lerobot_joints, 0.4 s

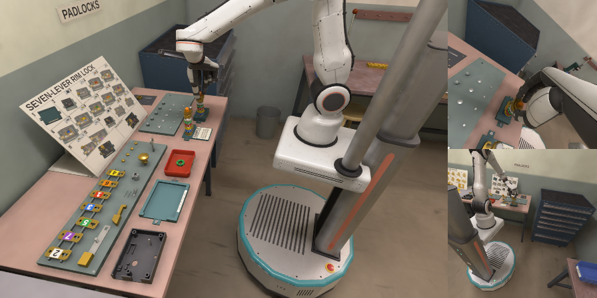R joints -15 14 109 -65 82 93, 572 -7 952, 0 -3 -100, 14 -99 3, 29, tips 22 41 176, 34 92 178, 9 92 177, -14 56 92, -30 54 83. Torso joints 476. Base. Camera 142 845 1443, 26 -72 -65, -93 -36 3
{"j1.pos": -15.3, "j2.pos": 13.9, "j3.pos": 109.1, "j4.pos": -65.0, "j5.pos": 81.7, "j6.pos": 93.5, "grip.pos": 21, "thumb_x.pos": 21.6, "thumb_y.pos": 41.1, "thumb_z.pos": 176.2, "index_x.pos": 34.0, "index_y.pos": 91.5, "index_z.pos": 177.8, "middle_x.pos": 9.2, "middle_y.pos": 91.5, "middle_z.pos": 177.5, "ring_x.pos": -14.1, "ring_y.pos": 56.0, "ring_z.pos": 91.8, "little_x.pos": -29.9, "little_y.pos": 54.3, "little_z.pos": 82.6, "t1.pos": 476.4, "forward.pos": 0.0, "left.pos": 0.0, "turn_left.pos": 0.0}

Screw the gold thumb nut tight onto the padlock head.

{"j1.pos": -9.4, "j2.pos": -0.3, "j3.pos": 126.6, "j4.pos": -61.9, "j5.pos": 42.8, "j6.pos": 74.2, "grip.pos": 21, "thumb_x.pos": 21.5, "thumb_y.pos": 41.1, "thumb_z.pos": 176.1, "index_x.pos": 33.9, "index_y.pos": 91.1, "index_z.pos": 177.7, "middle_x.pos": 9.1, "middle_y.pos": 90.8, "middle_z.pos": 177.4, "ring_x.pos": -14.0, "ring_y.pos": 57.1, "ring_z.pos": 93.5, "little_x.pos": -30.0, "little_y.pos": 55.5, "little_z.pos": 85.0, "t1.pos": 476.3, "forward.pos": 0.0, "left.pos": 0.0, "turn_left.pos": 0.0}
